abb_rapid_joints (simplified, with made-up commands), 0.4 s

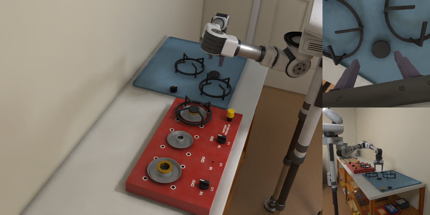R joints -29 105 96 119 80 78 -140, 610 -211 111, 0 1 -100, 79 -61 0, 73. Torso joints 637. Base. Camera 279 1518 1164, 26 -74 -62, -93 -36 4
MoveAbsJ [-29.1,104.9,96.3,118.8,79.7,77.7,-140.2], v10, fine, tool0;
g_MoveTo 72.5;
Set_torso [637.1];
Set_base [0.0,0.0,0.0];

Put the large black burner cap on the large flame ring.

MoveAbsJ [-24.6,100.9,102.6,116.6,85.5,74.2,-140.3], v150, fine, tool0;
Set_base [0.1,0.0,0.0];
